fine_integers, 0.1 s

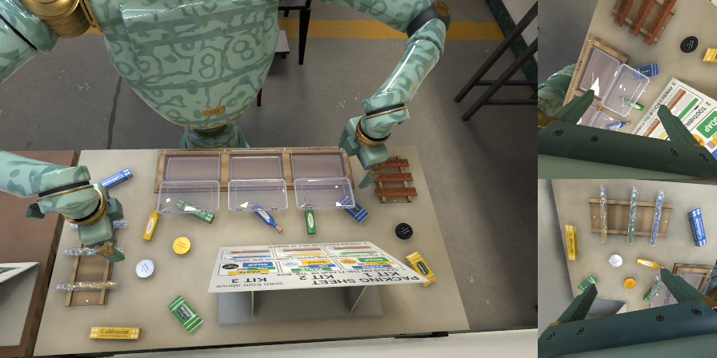R 390 -284 194, 1 0 -100, -100 -1 -1, 110. L 393 286 192, 0 0 -100, 100 0 0, 110. Base. Camera 685 -81 883, -41 20 -89, 33 94 6
38971,-28445,19433,-22270,22058,-95,11000,39344,28594,19234,22252,22154,31,11000,0,0,0

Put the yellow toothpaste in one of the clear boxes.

38936,-28495,17347,-22276,22049,-95,11000,39291,28545,17095,22257,22150,23,11000,-2,3,0
